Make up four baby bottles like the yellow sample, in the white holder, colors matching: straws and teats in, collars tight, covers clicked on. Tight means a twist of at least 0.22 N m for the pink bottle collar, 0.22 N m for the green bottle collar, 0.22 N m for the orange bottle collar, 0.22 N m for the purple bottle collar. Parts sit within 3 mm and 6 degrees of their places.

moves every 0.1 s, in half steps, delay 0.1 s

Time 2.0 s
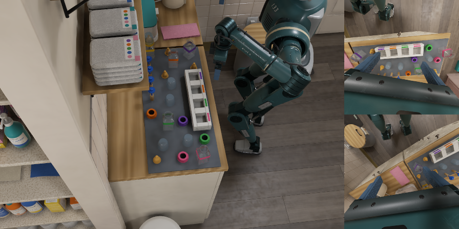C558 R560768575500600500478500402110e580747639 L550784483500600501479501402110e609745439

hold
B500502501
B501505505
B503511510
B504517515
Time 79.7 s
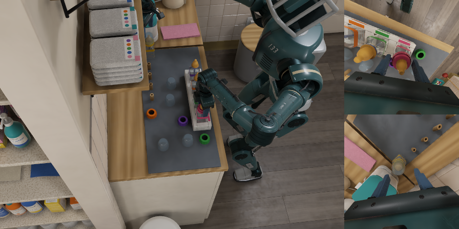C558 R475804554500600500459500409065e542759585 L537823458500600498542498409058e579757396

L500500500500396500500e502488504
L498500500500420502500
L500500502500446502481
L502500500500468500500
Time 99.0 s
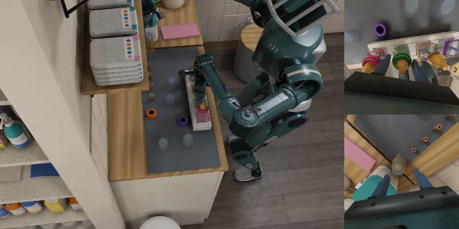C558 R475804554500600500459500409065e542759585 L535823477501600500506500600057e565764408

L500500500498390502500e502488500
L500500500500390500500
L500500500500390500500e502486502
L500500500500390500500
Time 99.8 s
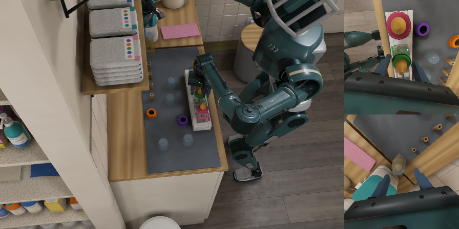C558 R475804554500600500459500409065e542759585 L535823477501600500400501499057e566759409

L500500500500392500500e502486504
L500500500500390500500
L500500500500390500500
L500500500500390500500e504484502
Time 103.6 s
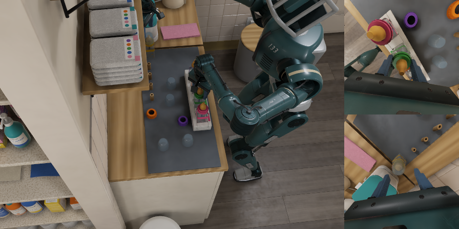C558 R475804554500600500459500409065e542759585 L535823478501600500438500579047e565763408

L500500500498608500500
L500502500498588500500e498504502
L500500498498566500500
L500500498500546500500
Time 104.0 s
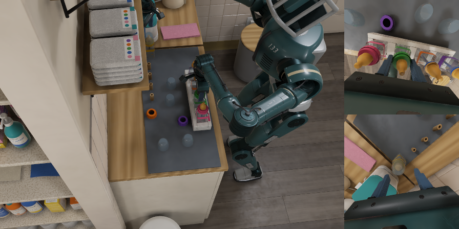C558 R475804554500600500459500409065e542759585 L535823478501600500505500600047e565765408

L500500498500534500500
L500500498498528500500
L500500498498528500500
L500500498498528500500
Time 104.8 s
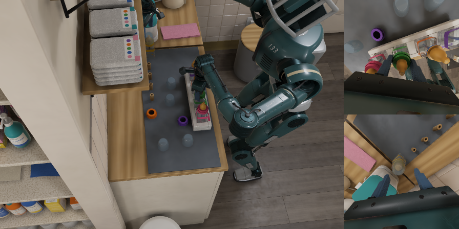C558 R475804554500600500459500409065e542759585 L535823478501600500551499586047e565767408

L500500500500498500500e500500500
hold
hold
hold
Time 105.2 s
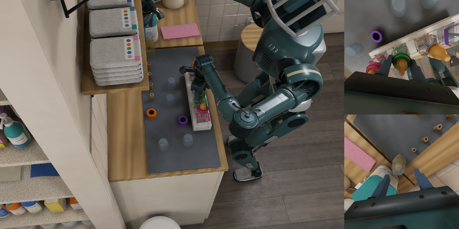C558 R475804554500600500459500409065e542759585 L535823477501600500550499587047e565767408

hold
L500498500500500500514
L500496500500500500511
L500494500
L500490500
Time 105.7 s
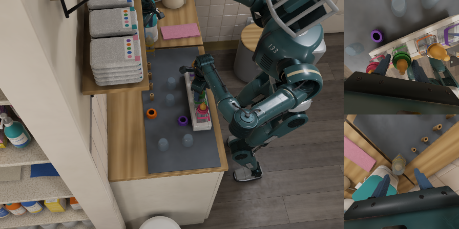C558 R475804554500600500459500409065e542759585 L535823477501600500550500587058e565766408

L500468500500494500500
L498446500500488500500
L491432491500482500500
L480432478500478500506
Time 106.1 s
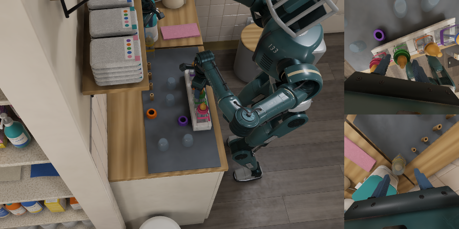C558 R475804554500600500459500409065e542759585 L535815477501600500545500589058e566762408

L460452458500474500500e515478489
L445484443500470500500e516492483
L443522443500468500500
L450556449500468500500
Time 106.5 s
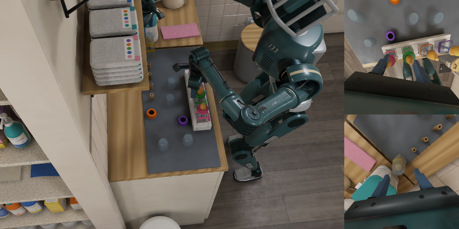C558 R475804554500600500459500409065e542759585 L526807468500600500525500597064e569761405

L461580460500468500500
L470588471500470500500
L482590482498472500500e496532498
L489586489498476500500
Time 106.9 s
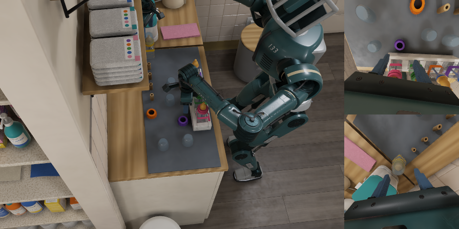C558 R475804554500600500459500409065e542759585 L518824460501600501502499600064e568769403

L494572495500482502500
L498554498500488502500
L500530500
hold
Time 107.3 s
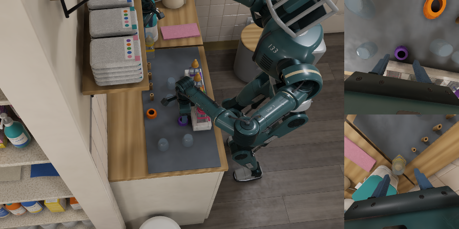C558 R475804554500600500459500409065e542759585 L517838459501600500490500600064e568774403

hold
hold
hold
L500526498
L502550498
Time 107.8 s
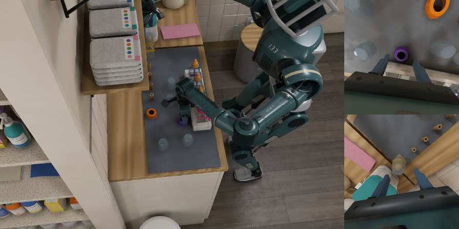C558 R475804554500600500459500409065e542759585 L517839459501600500490500600064e567775403

L502554498
L500542500502500500474
L500526500
L500512500
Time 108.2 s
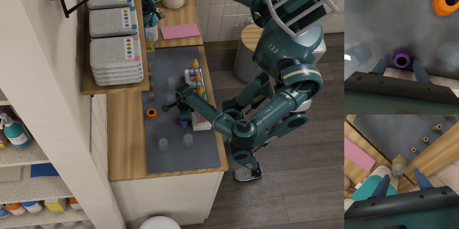C558 R475804554500600500459500409065e542759585 L517849459501600501490499600055e567780404

hold
hold
L500482500
L500460500e502476498
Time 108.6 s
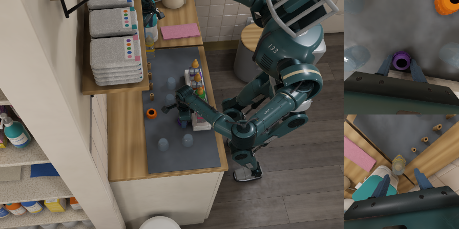C558 R475804554500600500459500409065e542760585 L517850459501600501490499600048e567779403

L500442500e504464496
L502436500500498500500e504470496
L502430500500490500500e502472500
L500426502500478500500e502466502
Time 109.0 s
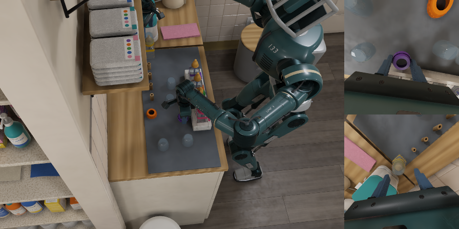C558 R475804554500600500459500409065e542759585 L517837459501600501489499599048e568772403

L503426510500444498500
L506428521500410498500
L509438533500394498500
L511450539498390498500e488462525
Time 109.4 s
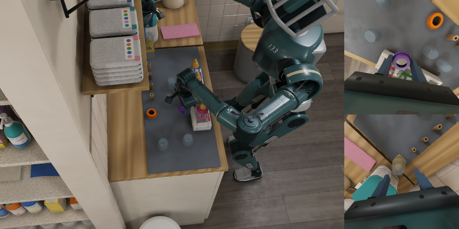C558 R475804554500600500459500409065e542759585 L518822462500600501443500582048e568766405

L510458543498388498500e488462527
L510464547500388500500e488468527
L512472547500388500500e490472527
L512476547500388500500e489472529
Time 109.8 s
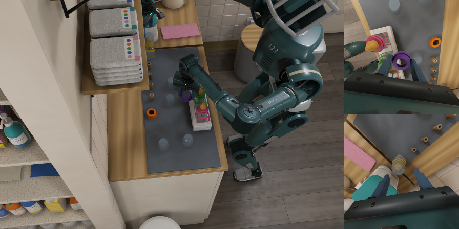C558 R475804554500600500459500409065e542759585 L520813471500600500401500514048e565758411

L510478547500388498500e489472531
L510478547500388498500e491470531
L512480547500388500500e493470532
L512482547500388500500e495470532
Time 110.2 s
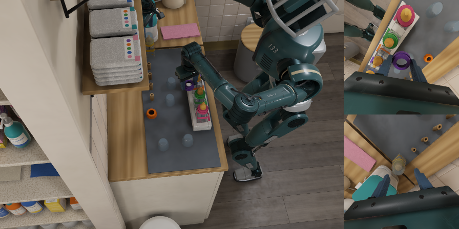C558 R475804554500600500459500409065e542759585 L523808482501600500424501436048e563752418

L512484549502388500500e495468538
L512486549500390500500e496466540
L511488551500390498500e496468544
L513488553500388498500e498468546
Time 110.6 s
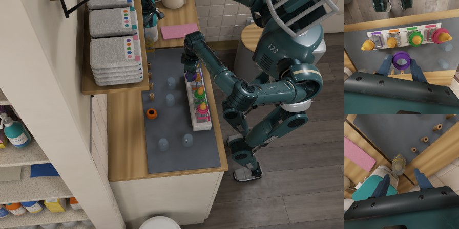C558 R475804554500600500459500409065e542759585 L526805492500600500496500400048e562744427

L513490555500388500500e500468548
L513492557500388500500e501466552
L514496564500388500500e505466559
L516500566500390500500e504470563
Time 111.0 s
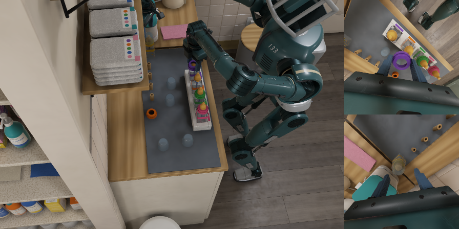C558 R475804554500600500459500409065e542759585 L529803504501600500571499430048e562737439

L515510560500404500500e503480556
L510518547502424500500e502488546
L506516525500456500500
hold
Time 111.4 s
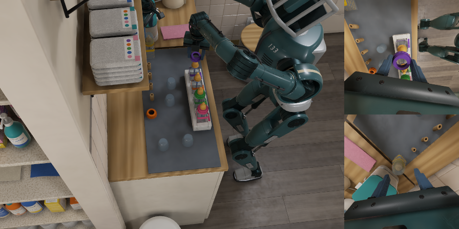C558 R475804554500600500459500409065e542759585 L531806516501600500599499486048e563734449

L500500500
hold
L500504500
L502524500
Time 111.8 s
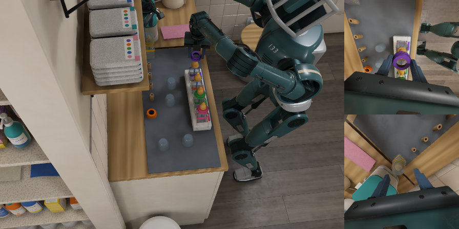C558 R475804554500600500459500409065e542759585 L531806516501600500599499489048e562734449

L502546500
L500560500
L500560502
L500548500
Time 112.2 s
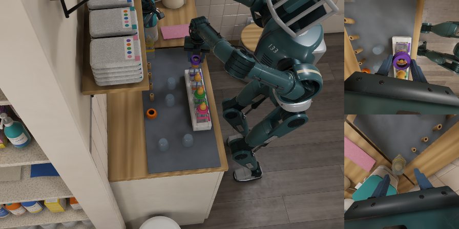C558 R475804554500600500459500409065e542759585 L532816516501600500599499489048e559739450

L502532500
L500514500
L500504500
hold
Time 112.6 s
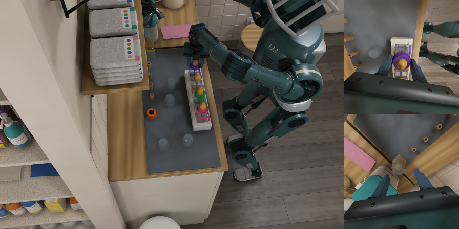C558 R475804554500600500459500409065e542759585 L532821516501600500599499489048e558741450

L500502500
L500502500500506500500e502496504
L500502500500542500500e496506498
L500502500500582500500
